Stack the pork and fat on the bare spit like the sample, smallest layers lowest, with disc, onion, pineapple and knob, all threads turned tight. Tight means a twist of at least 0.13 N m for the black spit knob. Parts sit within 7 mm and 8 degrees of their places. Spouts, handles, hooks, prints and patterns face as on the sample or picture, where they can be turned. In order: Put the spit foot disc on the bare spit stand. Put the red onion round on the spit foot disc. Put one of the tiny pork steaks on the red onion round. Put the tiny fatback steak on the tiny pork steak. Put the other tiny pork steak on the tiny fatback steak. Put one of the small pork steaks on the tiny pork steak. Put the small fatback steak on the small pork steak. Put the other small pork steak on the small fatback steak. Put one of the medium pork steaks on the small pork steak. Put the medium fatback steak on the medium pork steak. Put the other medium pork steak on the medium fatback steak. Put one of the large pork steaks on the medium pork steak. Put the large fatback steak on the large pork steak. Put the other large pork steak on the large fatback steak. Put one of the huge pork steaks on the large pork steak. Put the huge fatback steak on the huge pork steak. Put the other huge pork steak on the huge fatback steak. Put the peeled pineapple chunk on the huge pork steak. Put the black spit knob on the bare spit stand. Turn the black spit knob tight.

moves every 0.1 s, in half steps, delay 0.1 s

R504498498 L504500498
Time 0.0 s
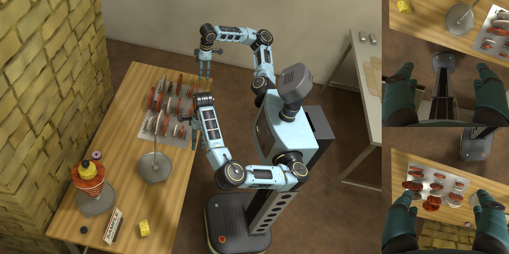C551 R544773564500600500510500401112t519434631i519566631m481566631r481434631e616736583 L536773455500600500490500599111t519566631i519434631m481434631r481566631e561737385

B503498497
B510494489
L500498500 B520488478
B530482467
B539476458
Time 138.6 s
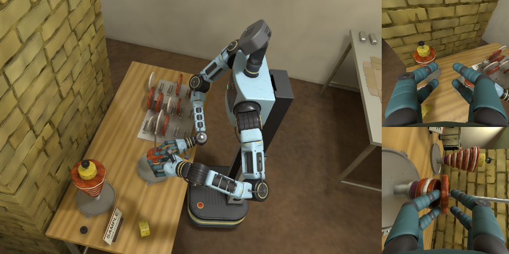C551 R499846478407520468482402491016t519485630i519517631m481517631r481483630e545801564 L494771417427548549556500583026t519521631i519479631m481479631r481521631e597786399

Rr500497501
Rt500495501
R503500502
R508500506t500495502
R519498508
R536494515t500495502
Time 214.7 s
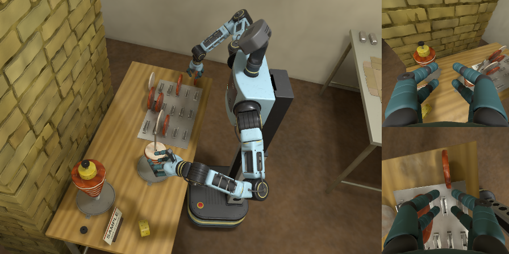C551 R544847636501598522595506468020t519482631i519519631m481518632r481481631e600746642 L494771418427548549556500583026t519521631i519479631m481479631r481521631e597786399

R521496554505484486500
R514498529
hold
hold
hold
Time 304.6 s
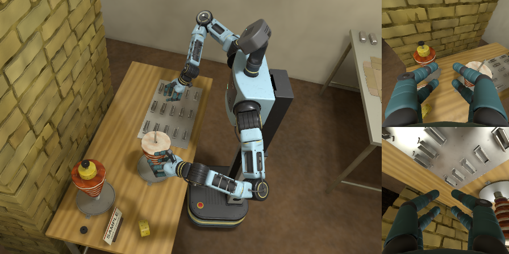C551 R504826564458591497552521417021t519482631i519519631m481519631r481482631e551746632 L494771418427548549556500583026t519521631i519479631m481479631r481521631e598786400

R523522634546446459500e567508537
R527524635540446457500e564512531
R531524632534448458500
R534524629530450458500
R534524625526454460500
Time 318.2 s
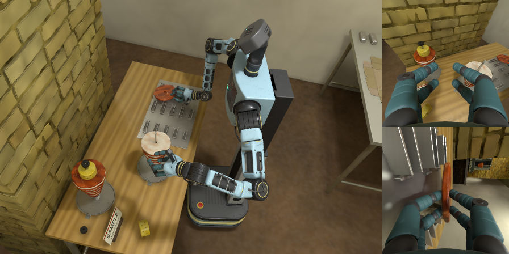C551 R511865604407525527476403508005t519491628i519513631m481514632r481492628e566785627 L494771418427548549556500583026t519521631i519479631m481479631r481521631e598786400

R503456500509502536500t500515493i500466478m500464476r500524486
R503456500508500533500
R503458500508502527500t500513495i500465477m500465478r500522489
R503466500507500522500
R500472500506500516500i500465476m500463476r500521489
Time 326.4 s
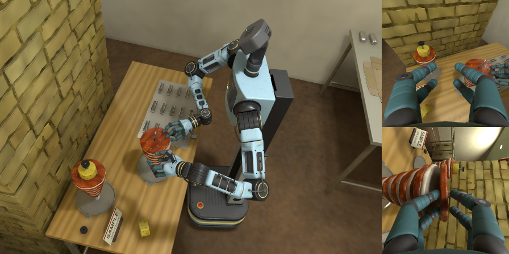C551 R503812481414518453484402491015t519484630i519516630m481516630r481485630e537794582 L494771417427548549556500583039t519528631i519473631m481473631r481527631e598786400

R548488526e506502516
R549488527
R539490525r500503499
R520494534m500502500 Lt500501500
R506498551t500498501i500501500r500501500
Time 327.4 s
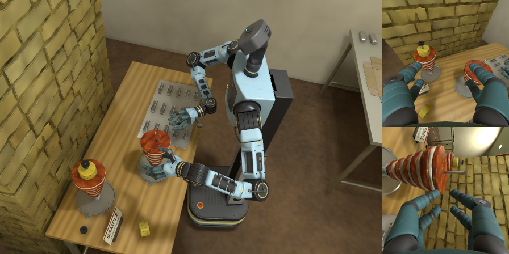C551 R510811504414518453484402491018t519483631i519517631m481518631r481483631e542787606 L494771418427548549556500583087t519552631i519448632m481449631r481552631e598786400

R477502636e557428624
R479502637e572422617
R481500638e586420607
R485496639e600416598
R489494640e612416584
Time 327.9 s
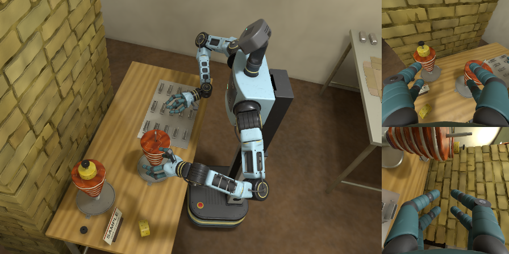C551 R505811530414518453484402491019t519482631i519518631m481518631r481483631e553774627 L494771418427548549556500583087t519552631i519448632m481449631r481552631e598786400

R498490638e621414568
R503486637
R508480633
R514478630
R519474622
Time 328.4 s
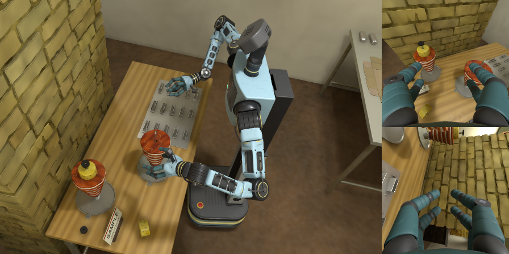C551 R504809559414518453484402492019t519482631i519518631m481518631r481483631e579756642 L494771418427548549556500583087t519552631i519448632m481449631r481552631e598786400

R524472615
R528472603
R527472590
R524476571
R518480557e508440489
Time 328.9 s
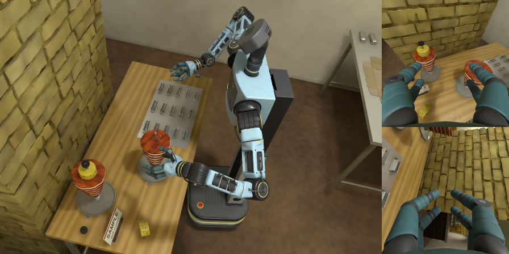C551 R509803585414518453484402491019t519482631i519518631m481518631r481483631e604738640 L494771418427548549556500583087t519552631i519448632m481449631r481552631e598786400

R513486536e477440494
Re465458497
hold
hold
hold
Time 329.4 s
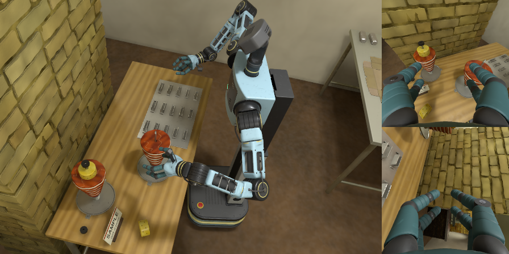C551 R511801591414518453484402491019t519482631i519518631m481518631r481483631e600730639 L494771418427548549556500583087t519552631i519448632m481449631r481552631e598786400

hold
hold
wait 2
R501500498
L504498501
hold
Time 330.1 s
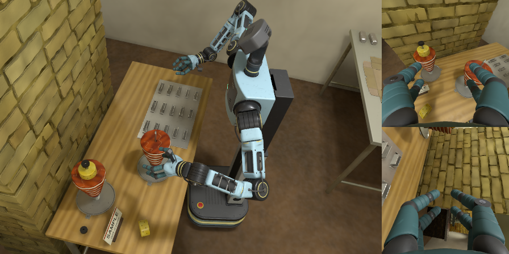C551 R511801591414518453484402491019t519482631i519518631m481518631r481483631e600731639 L494771418427548549556500583087t519552631i519448632m481449631r481552631e598786400

hold
hold
R502500501 L502500501
R502506501e502508501 L500508500e500508500
R502520501e502520501 L502520501e500520500
R503534500e500536500 L503534500e500536500
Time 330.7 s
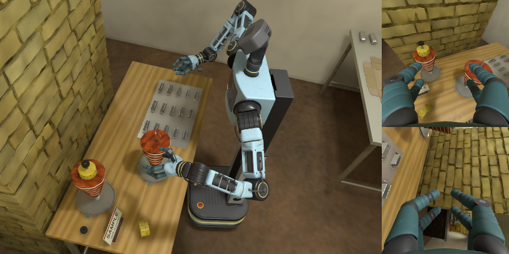C551 R511801591414518453484402491019t519482631i519518631m481518631r481483631e600731639 L494772418427548549556500583087t519552631i519448632m481449631r481552631e598786400

R503550500e497550500 L503548500e502548501
R501562498e493560503 L501560498e502556504
R500560500e496560502 L500560500e503556502
R500558500e496556502 L502558501e502554501
R502552501e500552500 L502552501e500552500
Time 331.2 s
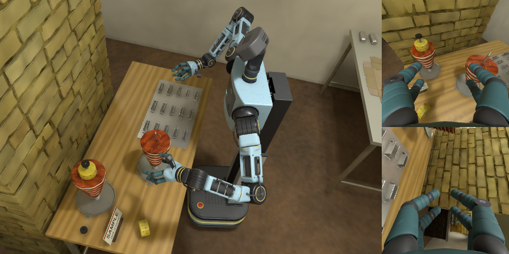C551 R511813591414518453484402491019t519482631i519518631m481518631r481483631e599741640 L494783418427548549556500583087t519552631i519448632m481449631r481552631e598796400

R503552500e500552500 L503552500e500552500
R503550500e503550500 L503550500e500552500
R503548500e503550500 L503550500e500552500
R502550501e500550500 L502550501e500552500
R502550501e500550500 L502548501e498550499
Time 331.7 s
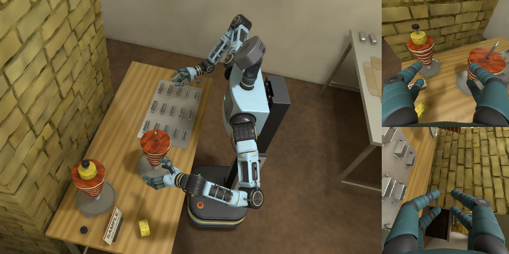C551 R511824591414518453484402491019t519482631i519518631m481518631r481483631e599753640 L494795418427548549556500583087t519552631i519448632m481449631r481552631e598807400

R502550501e500550500 L502548501e498550499
R503548500e503550500 L503548500e498550499
R503542500e504546498 L503542500e497548498
R503532500e508536496 L501532498e496540495
hold
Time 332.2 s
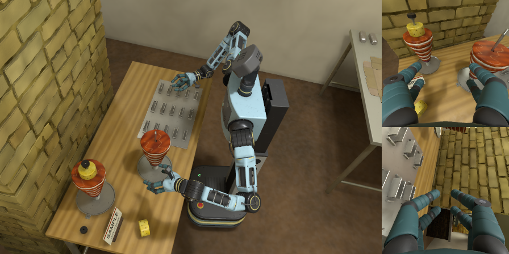C551 R511835591414518453484402491019t519482631i519518631m481518631r481483631e600765640 L494806418427548549556500583087t519552631i519448632m481449631r481552631e598820400

hold
R500500500
hold
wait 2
L502500497
L500502493
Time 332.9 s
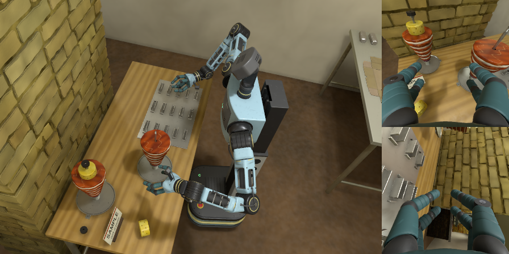C551 R511836591414518453484402491019t519482631i519518631m481518631r481483631e600766639 L494806418427548549556500583087t519552631i519448632m481449631r481552631e598821400

L496504488
L494506484
L493508478
L493510475494502501500
L491514471483510503500
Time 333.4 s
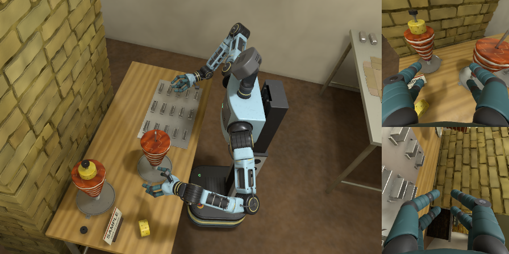C551 R511836591414518453484402491019t519482631i519518631m481518631r481483631e600766639 L493808414427548549556500583087t519552631i519448632m481449631r481552631e597821399

L489516467469520505500
L488522465455532508500
L487526464445540508500
L485532462437548509500
L485536462434554510500
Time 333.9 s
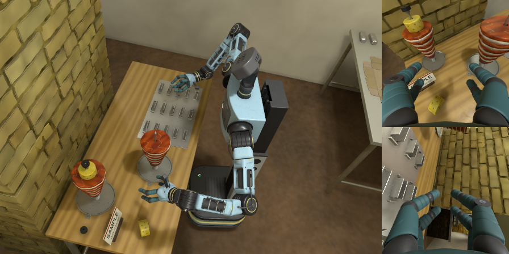C551 R511836591414518453484402491019t519482631i519518631m481518631r481483631e600766639 L490812408433557548568521570087t519552631i519448632m481449631r481552631e593816396

L484542460435558508500
L484548460438562508500
L484552460441566507500e466422476
L483556461444568507500
L487554464449566506500e463412483
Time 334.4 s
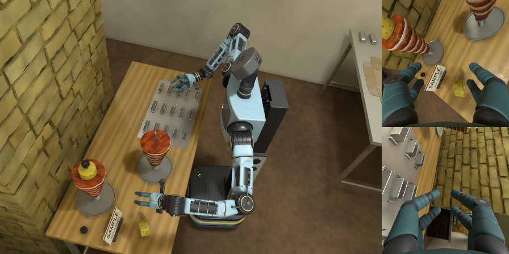C551 R511836591414518453484402491019t519482631i519518631m481518631r481483631e600766639 L486823399452576543587548511087t519552631i519448632m481449631r481552631e585799389

L491552461458560504500e461460497
L492552463460556504500e450514509
L488560465462562502500e436550521
L485568470463566501500
L484570471465570497500
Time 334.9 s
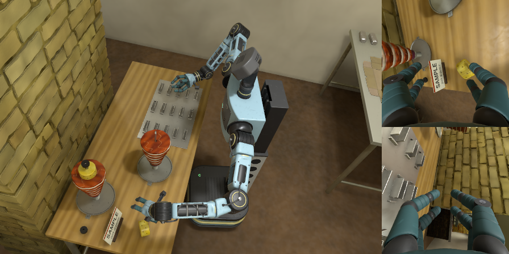C551 R511836591414518453484402491019t519482631i519518631m481518631r481483631e600766639 L484834391466587536579547462087t519552631i519448632m481448631r481552631e577797390

L486570475468568497500
L487568476472564498500
L489564477475558497500
L491558479481552496500
L493552483483544496500
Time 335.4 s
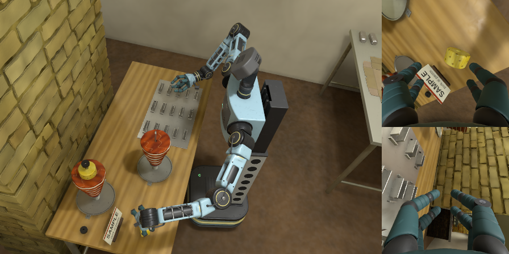C551 R511836591414518453484402491019t519482631i519518631m481518631r481483631e600766639 L481849384483594529550534420087t519552631i519448632m481448631r481552631e561804396

L494542488488536496500
L496532492490526497500
hold
L500508500
L502502501500502500500
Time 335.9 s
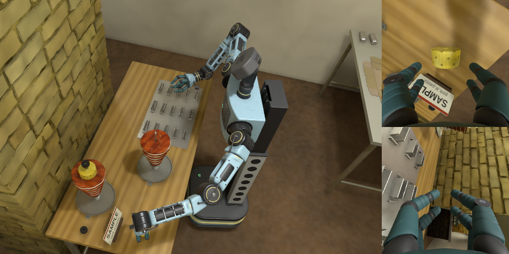C551 R511836591414518453484402491019t519482631i519518631m481518631r481483631e600766639 L480858381492597524528525407087t519552631i519448632m481448631r481552631e553804401

hold
hold
hold
L501506506500498500500
L501514508
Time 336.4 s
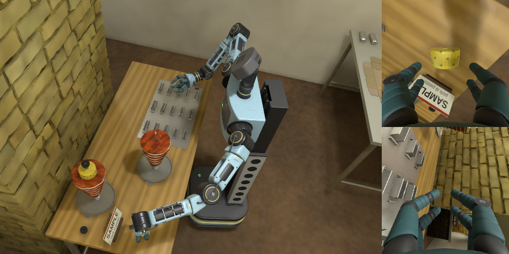C551 R511836591414518453484402491019t519482631i519518631m481518631r481483631e600766639 L480858381493597524528525407087t519552631i519448632m481448631r481552631e553804401

L499530512500496500500
L498544513
L497556515499496502500
L497558518
L498546513
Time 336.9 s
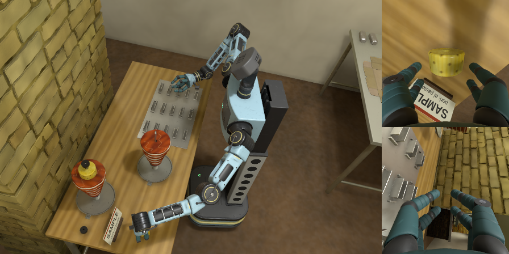C551 R511836591414518453484402491019t519482631i519518631m481518631r481483631e600766639 L479867383492597524530525408087t519552631i519448632m481448631r481552631e552807403

L500530510
L501516506
hold
hold
Lt500495500i500505500m500506500r500494500
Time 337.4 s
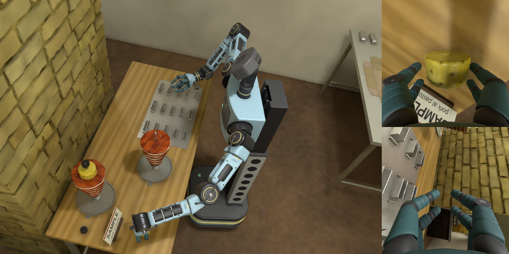C551 R511836591414518453484402491019t519482631i519518631m481518631r481483631e600766639 L479872385492597523530525408087t519552631i519448632m481448631r481552631e552810404

Lt500489500i500511500m500512500r500488500
Lt500489500m500512500r500488500
Lt500502500i500510500m500505500r500495500
Lt500499500i500503500m500502500r500498500
Lt500493500i500509500m500508500r500492500
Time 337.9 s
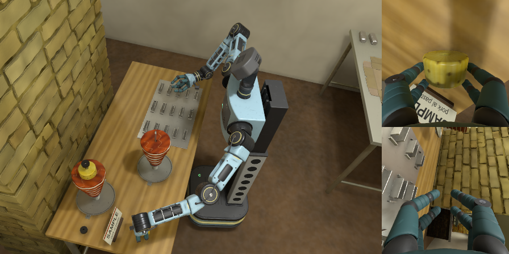C551 R511836591414518453484402491019t519482631i519518631m481518631r481483631e600766639 L479872385492597523530525408073t519547631i519457631m481459631r481541631e552810404

Lt500486499i500513499m500514499r500486499
hold
L503496500t500484499i500520498m500513498r500486498
L503490500i500522498m500509498
L503484500i500521498r500494499
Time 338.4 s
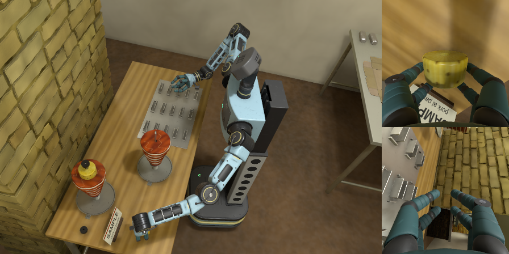C551 R511836591414518453484402491019t519482631i519518631m481518631r481483631e600766639 L479872385492597523530525408069t519542631i519456631m481474630r481525630e552810404

L502470501t500489499i500517498m500498500r500502500
L502456501t500492500i500513499m500493501r500507501
L502440501t500493500i500511500m500491502r500509502e506476485
L502432501t500495500i500509500m500491501r500509501
L503434502t500493500i500511500m500496501r500504501
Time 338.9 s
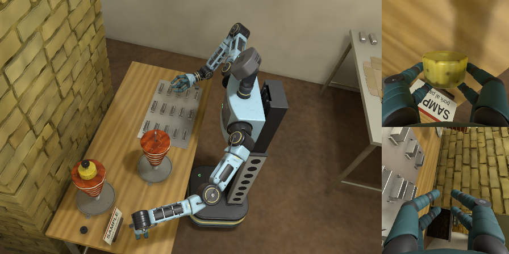C551 R511836591414518453484402491019t519482631i519518631m481518631r481483631e600766639 L478863385492597523530525408070t519542631i519455631m481470631r481530631e554806401

L503444502t500490499i500517499m500503499r500497499
L502464501t500486499i500522498m500510498r500490498
L503482500i500523498m500510498r500490498
Lt500487499i500521498m500506499r500494499
Lt500490500i500517499m500498501r500502501
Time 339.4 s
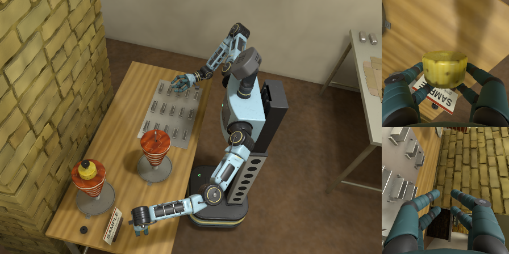C551 R511836591414518453484402491019t519482631i519518631m481518631r481483631e600766639 L479856385492597523530525408069t519541631i519456631m481477629r481523629e555804400

Lt500492500i500513500m500493502r500507502
L503494502500502500500t500495500i500510500m500490502r500510501
L503476510505506503500t500495500i500508500m500491501r500509501
L505454521509512509500i500510500m500495500r500505500
L507430532514518518500t500491499i500515499m500503499r500497499
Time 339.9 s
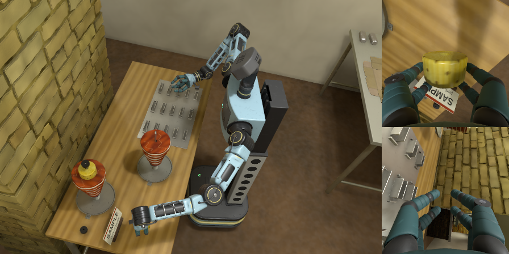C551 R511836591414518453484402491019t519482631i519518631m481518631r481483631e600766639 L479853386490596526527527408071t519542631i519455631m481467631r481533631e556804399

L512414543518522523500t500487499i500521498m500511498r500490498
L512398552519524528500t500486499i500523498m500511498r500489498
L513388561521526529500
L514382566521528532500t500489499i500518498m500500501r500500501
L515382572522528535500t500491500i500514499m500494501r500506501
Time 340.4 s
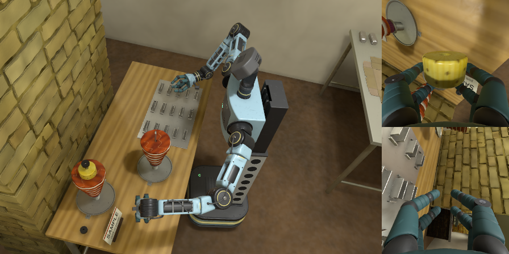C551 R511836591414518453484402491019t519482631i519518631m481518631r481483631e600766639 L480834396479590539507541409069t519542631i519456631m481477629r481522629e563801395

L514384576521528537500t500493500i500511499m500491501r500509501
L517386580519526538500t500495500i500509500m500491501r500509501e537478482
L516388585519526538500t500495500i500508500m500493501r500507501e535480485
L518392589518524540500t500492500i500514500m500501500r500499500e531482488
L517396593518524540500t500488500i500520499m500508499r500492499
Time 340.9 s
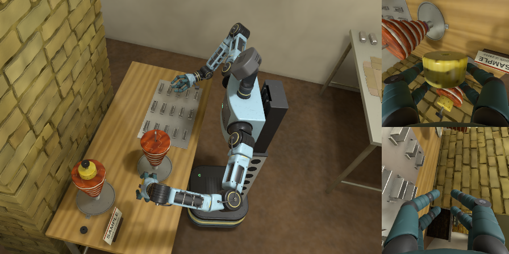C551 R511836591414518453484402491019t519482631i519518631m481518631r481483631e600766639 L482810413465576555477550417070t519542631i519455631m481467631r481533631e571797391

L518402599517522542500t500486499i500522498m500511498r500489498
L519410602516520543500
L519416604516518543500t500487499i500519498m500503499r500497499
L519426604513518544500t500490500i500515499m500496501r500504501
L518436603513516544500t500492500i500512500m500492502r500508502
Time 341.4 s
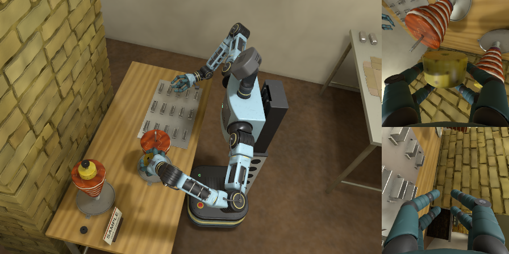C551 R511836591414518453484402491019t519482631i519518631m481518631r481483631e600766639 L485790435454557568450547427069t519542631i519456631m481477629r481523629e576798390

L516448602513514544500t500494500i500510500m500491502r500509502
L518460599512512545500t500495500i500508500m500492501r500508501
L517472593512512545500t500493500i500512500m500498500r500502500e497558522
L516484588511510547500t500489500i500517499m500505499r500495499e501562526
L513496578511508547500t500486499i500522498m500511498r500489498e505568531
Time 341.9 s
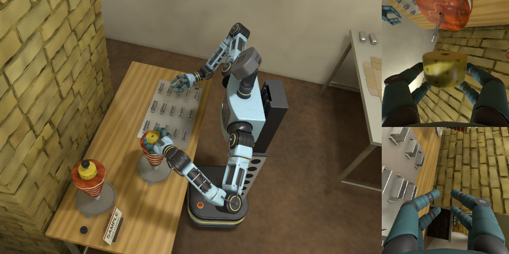C551 R511836591414518453484402491019t519482631i519518631m481518631r481483631e600766639 L489780458445533577428530437070t519542631i519456631m481469631r481531631e574810395

L514504571511506547500e509574539
L512512560511506547500i500521498m500505499r500495499e516578543
L510518551509504546500t500491500i500517499m500498501r500503501e520576548
L508522540508502540500t500493500i500513499m500493501r500507501
L508522530506500533500t500495500i500511500m500491501r500509501
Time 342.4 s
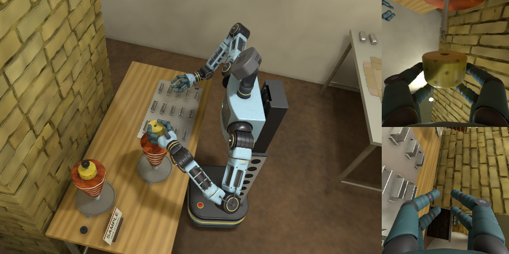C551 R511836591414518453484402491019t519482631i519518631m481518631r481483631e600766639 L490782471441508581420507441069t519541631i519456631m481475630r481526630e577826404

L507520517t500495500i500509500m500491501r500508501
L504516508500500510500i500510500m500495501
L503510502500500503500t500491500i500516500m500503500r500497500
Lt500487499i500522498m500510498r500490498
Lt500486499i500523498m500511498r500489498
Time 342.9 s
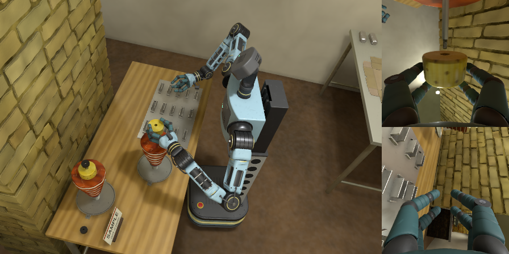C551 R511836591414518453484402491019t519482631i519518631m481518631r481483631e600766639 L491785474441501580420501441070t519542631i519456631m481469631r481531631e580831408

Li500522498
Lt500490499i500518498m500499500r500501500
Lt500493500i500512500m500492502r500508502
L503500500497500500500t500495500i500510500m500490502r500510502
L503502500t500496500i500508500m500491501r500509501
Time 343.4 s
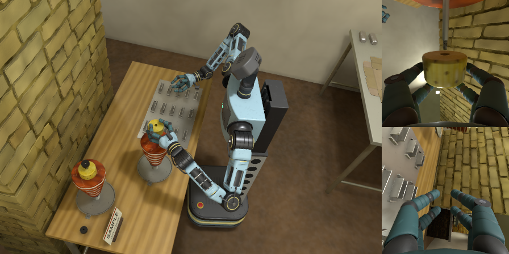C551 R511836591414518453484402491019t519482631i519518631m481518631r481483631e600766639 L491785474441501580420501441069t519541631i519456631m481473630r481527630e580831408

L503506500m500494500
L503510500t500492500i500514500m500501500r500499500
L503512500t500488499i500520498m500509498r500491498
L503512500t500486499i500523498m500512498r500488498
L503512500
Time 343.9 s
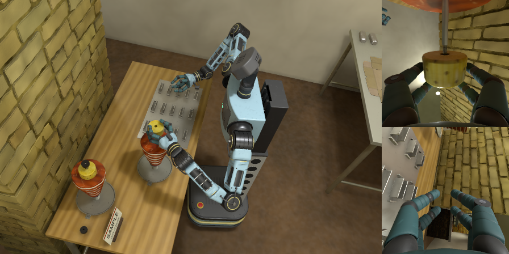C551 R511836591414518453484402491019t519482631i519518631m481518631r481483631e600766639 L491787474441502580420500441069t519541631i519456631m481472630r481528630e581832408

L503510500t500489500i501518499m500502500r500498500
Lt499492500i501514499m500495501r500505501
L503502500t499494500i501512499m500491501r500509501
Lt500495500i501509500m500491501r500509501
Lt500496500i501508500m500492501r500508501
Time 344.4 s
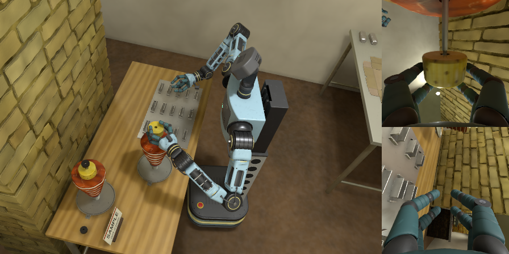C551 R511836591414518453484402491019t519482631i519518631m481518631r481483631e600766639 L491789474441502580420500441070t518541631i519455631m481472630r481528630e582833409

Lt500494500i501512500m500498501r500502501
Lt500490499i501518499m500506499r500494499
Lt500486499i501523498m500512498r500488498
Li501523498
Lt500489499i501520498m500504499r500496499
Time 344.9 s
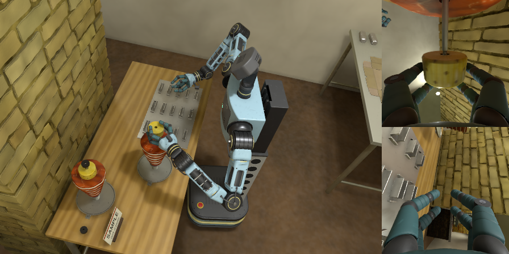C551 R511836591414518453484402491019t519482631i519518631m481518631r481483631e600766639 L491789474441502580420500441069t519541631i519456631m481475630r481525630e582833409

Lt500492500i501515499m500496501r500504501
L501500498t500494500i501512499m500492501r500508501
L501504498t500495500i501510500m500491501r500509501
L503514500t500496500i501508500m500492501r500508501
L503534500t500495500i501510500m500496501r500504501
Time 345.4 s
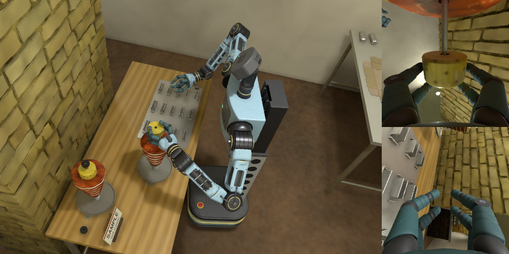C551 R511836591414518453484402491019t519482631i519518631m481518631r481483631e600766639 L490790474441502580420500441070t519542631i519455631m481469630r481531630e582833409

L503552500t500492500i501516500m500503500r500497500
L503568500t500487499i501522498m500510498r500490498
L503572500i501523498m500511498r500489498
L503560500i501521498r500493499
L503542500t500491500i501514499m500501500r500499500
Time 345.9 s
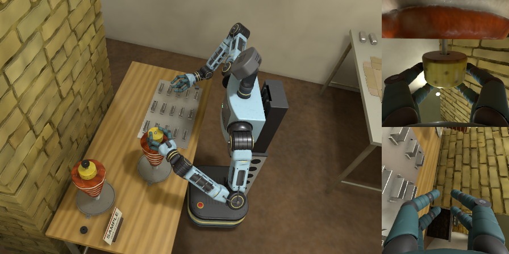C551 R511836591414518453484402491019t519482631i519518631m481518631r481483631e600766639 L490803474441502580420500441069t519541631i519456631m481477629r481523629e589838415

L503524500t500497500i500505500m500497500r500503500
Lt500501500i500499500m500495501r500505501
Lt500503500i500497500m500493501r500506501
Lt500505500i500496500m500493500r500507500
Lt500514500i500486500m500476501r500524501
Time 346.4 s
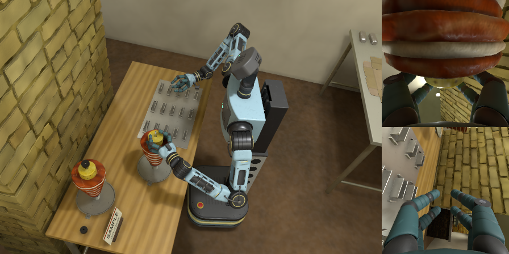C551 R511836591414518453484402491019t519482631i519518631m481518631r481483631e600766639 L491807474441502580420500441075t519544631i519453631m481471630r481529630e591839416

Lt500510500i500489500
Lt500504500i500496500
Lt500498500i500504500m500492500r500508500
hold
hold
hold
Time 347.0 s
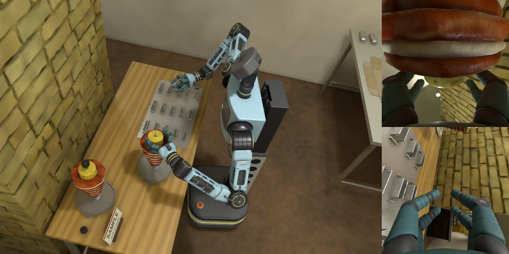C551 R511836591414518453484402491019t519482631i519518631m481518631r481483631e600766639 L491807474441502580420500441088t519552631i519448631m481449631r481551631e591839416

L509498491
L516498482
L527498465
L537498451
L546496439
L549496434498500499500
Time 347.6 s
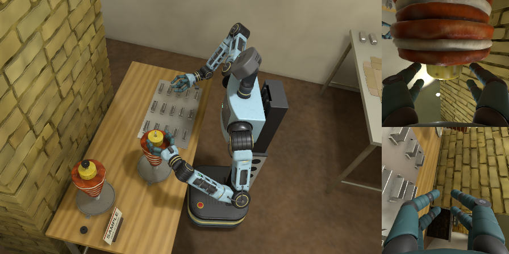C551 R511836591414518453484402491019t519482631i519518631m481518631r481483631e600766639 L494806469440502580420500440088t519552631i519448631m481448631r481551631e595839416

L538494439495500497500
L523492447490500490500e514476473
L503490458483500486500e492464453
L487490466479500481500e476454441
L477488474479500481500e463448437
